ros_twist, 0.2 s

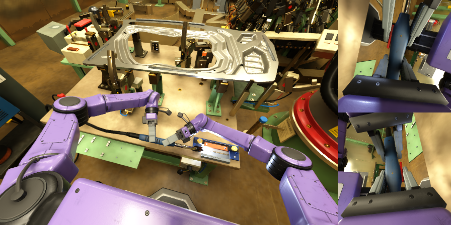R 374 99 113, -62 76 -21, 46 13 -88, 45. L 370 162 123, -85 -26 -46, -43 -14 89, 35. Base. Head 14 53. Camera 123 18 706, 58 15 -80, 24 -97 0

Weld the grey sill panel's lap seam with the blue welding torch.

right_twist: {linear: {x: -0.002, y: 0.010, z: 0.001}, angular: {x: 0.00, y: 0.00, z: 0.00}}
right_gripper: {position: 0.035}
left_twist: {linear: {x: -0.003, y: 0.015, z: 0.001}, angular: {x: 0.00, y: 0.00, z: 0.00}}
left_gripper: {position: 0.025}
cmd_vel: {linear: {x: 0.000, y: 0.000}, angular: {z: 0.00}}
head: {pan: 0.00, tilt: 0.00}
